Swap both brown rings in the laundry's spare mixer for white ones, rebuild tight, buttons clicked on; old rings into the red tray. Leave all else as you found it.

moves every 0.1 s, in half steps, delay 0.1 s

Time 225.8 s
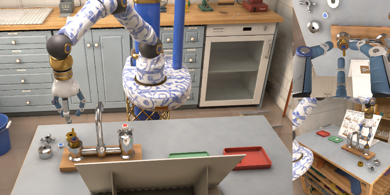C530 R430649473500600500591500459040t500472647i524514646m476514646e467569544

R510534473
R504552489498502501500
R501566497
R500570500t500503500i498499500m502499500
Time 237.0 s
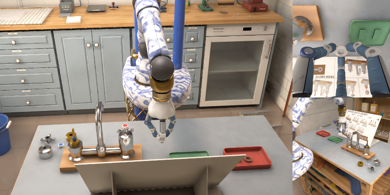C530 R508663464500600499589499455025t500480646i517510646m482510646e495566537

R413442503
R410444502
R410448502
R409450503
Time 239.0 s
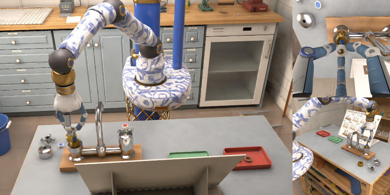C530 R432659466500600500590500456025t500479646i518510646m483510645e465575538

R500520500
hold
hold
hold
R503500501
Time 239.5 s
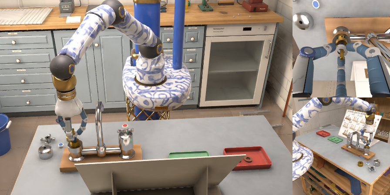C530 R432662466500600500590500456025t500479646i518510646m482510645e464576538

R503504501
R501510502
R500516500
R500522500
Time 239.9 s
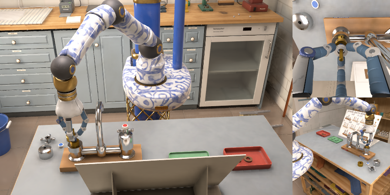C530 R433664466500600500590500456025t500479646i518510646m482510645e464576538

R500524500t500504499i497497499m503497499
R500516500t500501500i499499500m501499500
Rt500499500i501500500m499500500
R500498500500498500500i501501500m499501500
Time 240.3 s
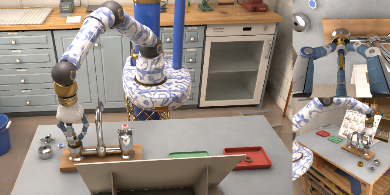C530 R433668466500600500590500456025t500479646i518510646m482510646e464577537

Rt500498500i502501500m498501500
hold
hold
R500484500t500498500i503502500m498501500
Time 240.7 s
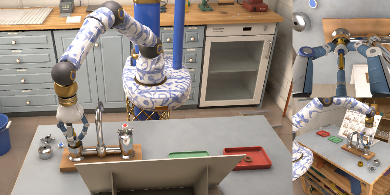C530 R433668466500600500590500456030t500477646i520511646m480511646e464577537

R500466500t500492500i507505500m493504500
R501442502t500491500i508505500m492505500
R502426504
R498430505i504502500
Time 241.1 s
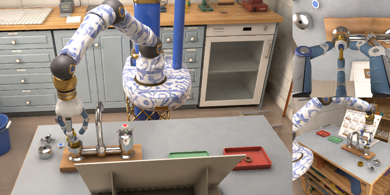C530 R433663466500600500590500456039t500472646i524514646m477513646e465575538

R496446511500498500500
R490468527500496500500t500499500
R484490545500494500500
R474514563500492500500
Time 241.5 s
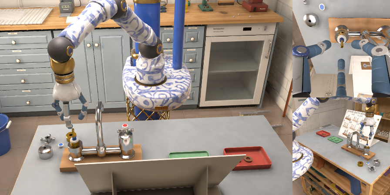C530 R432649469500600500591500458050t500467646i529516647m472517646e466571542

R470534574502490499500
R469550576502490499500
R470562574500490500500
R473572566500490500500
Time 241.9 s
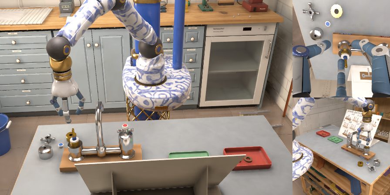C530 R427654483500600500593500463051t500467646i529516647m472517646e465565551

R478578557501490502500
R483584543501490502500
R488580530500492500500
R492564517500494500500
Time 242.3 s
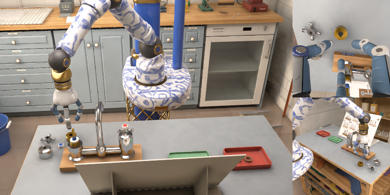C530 R422670496500600500596500471051t500466646i529516647m472517646e460566555

R498544505
R500520500501498502500
hold
hold
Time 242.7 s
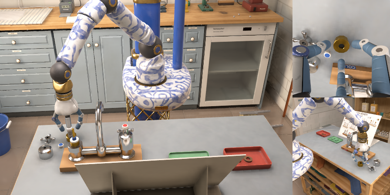C530 R420683499500600500597500475051t500466646i529516647m472517646e457569553

R501514502500504500500
R501528502500506500500t500502500i498499500m501499500
R500534500t500504500i496498500m503498500
R500532500t500504500i496498500
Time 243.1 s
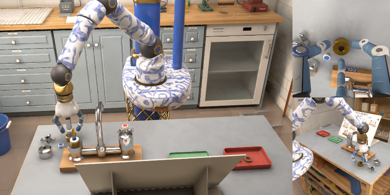C530 R420685500500600500596500473051t500467646i529516647m472517646e456571551

R500518500t500504500i496498500m503498500
Rt500504500i496498500m503498500
Rt500504500m503498500
Rt500500501i499500500m500500501
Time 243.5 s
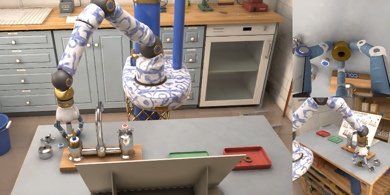C530 R420690500500600500596500472041t500472646i524514646m475514646e455573550

R500498500t500507497i490494495m510494496
R500486500t500516493i480488489m520489490
R500470500500502500500t500519491i477487487m523487487
R504446494500504500500t500517493i478488489m522488489
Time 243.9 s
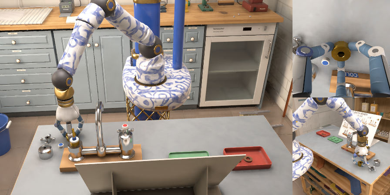C530 R420689500500600500596500472035t500475646i522512645m477513646e455572550

R507426486500506500500t500518492i476487488m523487488
R511416473500508500500t500520490i474485485m526485485
R516414459499508498500
R520418449501508497500t500520491i475486486m525486486
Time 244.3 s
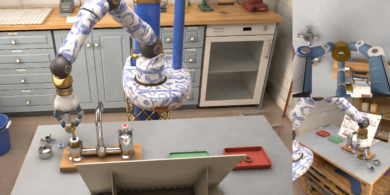C530 R421677497499600500595500469034t500475646i521512645m478513645e460567553

R523422441500510500500t500519491
R527430434500510500500
R528436432500508500500
R527448430500508500500
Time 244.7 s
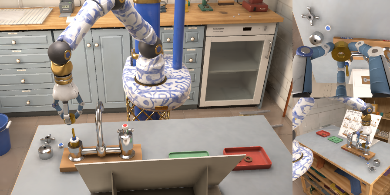C530 R426659485500600500593500462034t500475645i521512645m478513645e465566550

R526462433499508498500
R521482446499506498500
R514504465
R506526484500502500500
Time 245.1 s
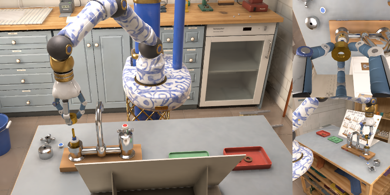C530 R431648470500600500590500456034t500475645i521512645m478513645e466571542

R502540495
R499542498
R498538501
R498536501
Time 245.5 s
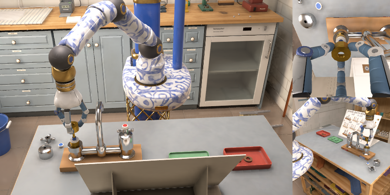C530 R433656467500600500590500455034t500475645i521512645m478513645e466574539

R500532500
R500518500
hold
hold
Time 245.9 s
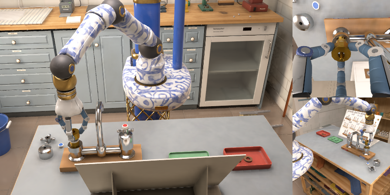C530 R433662467500600500590500455034t500475645i521512645m478513645e465575538

hold
R502500499
R504504498
R501508497
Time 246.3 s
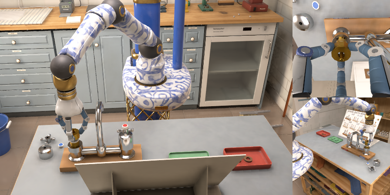C530 R433663467500600500590500455034t500475645i521512645m478513645e465575538

R500510500
R500512500
R500514500
R500514500
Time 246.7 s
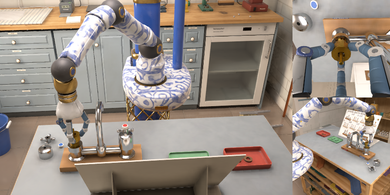C530 R433665467500600500590500455034t500475645i521512645m478513645e464576537

R500512500
hold
hold
hold
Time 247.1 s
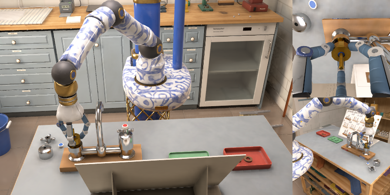C530 R433668467500600500590500455034t500476645i521512645m478513645e464577537

hold
R500498500500536500500
R500498500500574500500
R500498500500586500500
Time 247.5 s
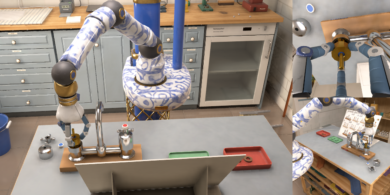C530 R433668467500600500584500446034t500476645i521512645m478513645e465577536

R500498500499580498500t500514494i480489490m519489491
R500496500500548500500t500505498i493496497m507496497
R500496500500514500500t500499500i500501500m499500500
R500496500500492500500t500499500i501501500m499500500
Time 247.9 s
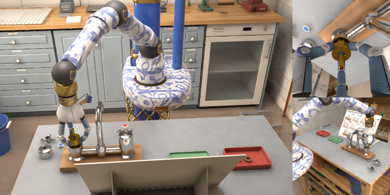C530 R433668466500600500544500410035t500475645i522512646m477514646e468577535

R500498500500476500500t500499500i501501500m499501500
R500498500500444500500t500499500m499501500
R500500500500412500500
R498500501498398501500
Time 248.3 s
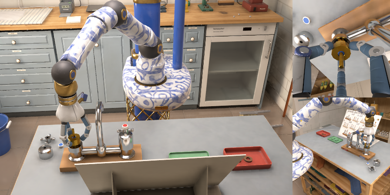C530 R433667466500600500569500428040t500472646i524514646m475515646e466577535

R500500500499396503500
R500498500501396502500m501500500
R500500500501396502500
R498500501500396500500
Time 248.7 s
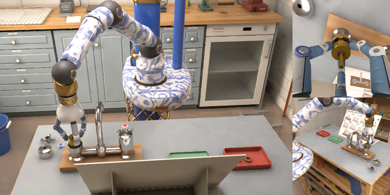C530 R433667466500600500599500489040t500472646i524514646m475515646e462577538

R499500503500396500500
R500500500500396500500e473510513
R500500500500402500500t500501501i499499501m499500501
R498498501500436500500t500504499i494496498m506496498
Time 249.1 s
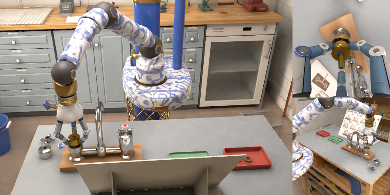C530 R433667466500600500571500571040t500472646i524514646m475515646e457579540

R500500500498472501500t500516494i480488490m520487490
R500500500498500501500t500526487i469482479m532481480
R500498500500522500500t500522489i473484483m528484483
R500498500500558500500t500519491i476487486m525486486
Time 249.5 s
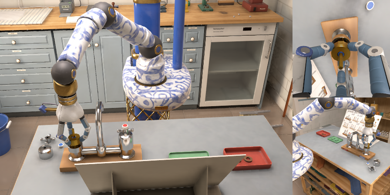C530 R433667466500600500558500582034t500475645i521511645m478513645e455580541

R500498500500592500500t500517493i478488489m522486489
R500498500500606500500t500515493i479489489m520487489
R500498500499608498500t500515494i480490490m520487490
R500498500499606498500t500514495i481490491m519488491
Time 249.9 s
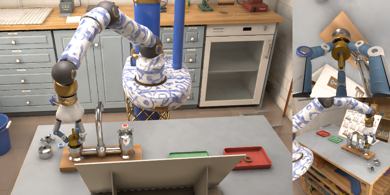C530 R433667466500600500593500537034t500475645i521512645m478514645e459578539

R500498500500606500500m518488491
R502498499500606500500t500513495i482490491
R500500500499606498500t500512495i483491492m516489492
R499500498499606498500t500511495i485493493m514490493
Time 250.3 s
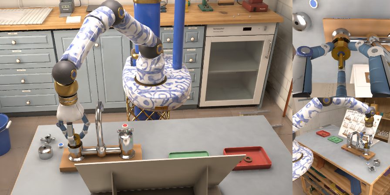C530 R433667467499600500590500457034t500475646i522511645m478514646e464577537

R499500498501600497500t500508497i489495495m510492495
R500500500500560500500t500503499i496498499m504497499
R500500500500510500500t500499500i500501500m500501500
R498500501500456500500t500499500i501501500m499501500
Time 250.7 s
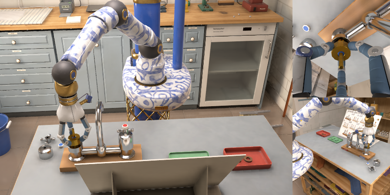C530 R433667466500600500545500411035t500474646i522512646m478514646e467577535

R498500501500412500500t500498500i501501500m499501500
R500500500501394502500i501500500m499501500
R500500500501392502500t500499500m499501500
R500498500500392500500m499500500
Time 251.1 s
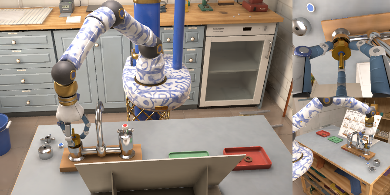C530 R433667466500600500590500456040t500472646i524514646m476515646e464577537

R498498501500390500500
R498500501498390501500
R500500500498392501500t500499500i502501500
R500500500501392502500
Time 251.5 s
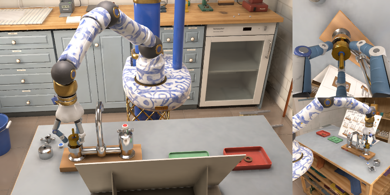C530 R433667466500600500593500537041t500471646i524514646m475515646e459578539

R500500500501398502500t500501501i498499501m501499501
R500500500500434500500t500502500i496498499m503497499
R499500503500474500500t500513496i483490493m516490493
R500500500500500500500t500523489i471484483m529483483
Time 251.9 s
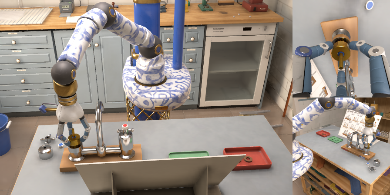C530 R433667466500600500556500583040t500472646i524513647m475515647e456580541

R500498500500522500500t500517493i479488489m522488489
R500498500500558500500t500512495i484491492m517490492
R500498500499590498500t500508497i488494495m512492495
R500498500499606498500t500509497m513492495
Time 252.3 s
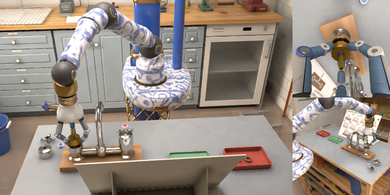C530 R433668466500600500577500564035t500474645i521511645m478513645e457579540

R500498500500608500500t500511496i485493493m515490493
R500498500500606500500t500512495i483491492m517489492
R500498500500606500500
R500498500500608500500
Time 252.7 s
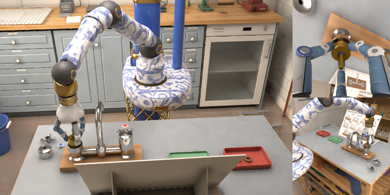C530 R433668467500600500600500497035t500474645i521512645m477513646e461578538

R499498498499606498500t500511496i484492493
R500498500499606498500m515490493
R500498500500600500500t500508497i488494495m511492495
R500498500500560500500t500503499i496498498m504497498
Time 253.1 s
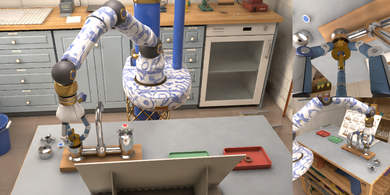C530 R433668466500600500558500419035t500474646i522512646m478513646e466577536

R498498501500510500500t500499500i500501500m499500500
R498500501500456500500t500499500i501501500m499501500
R500500500500412500500t500498500i501500500m498501500
R498500501501394502500i501500500
